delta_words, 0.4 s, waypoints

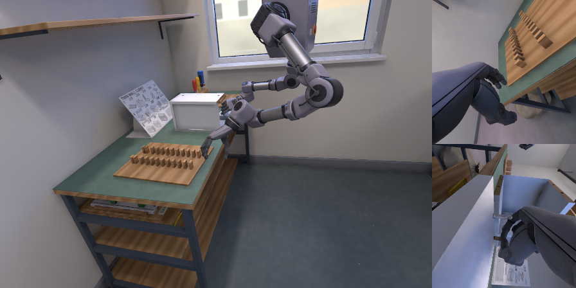R -29 582 1539, -85 48 23, -37 -23 -90, 0, tips 15 38 108, 21 53 109, 5 45 63, -12 42 56, -28 40 51. L -58 518 863, -14 92 -37, 99 13 -5, 65, tips 15 -6 124, 24 -87 125, 5 -87 125, -14 -86 122, -36 -87 109. Base. Camera 1417, -5 47 88, 99 11 0

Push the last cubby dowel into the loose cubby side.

R right 4 down 4 tipaway 0 open 1t503505498i500491494m500500500r500500500l500500500 L right 0 tipaway 0 close 1t500500500i500500500m500500500r500500500l499500499 B500500500
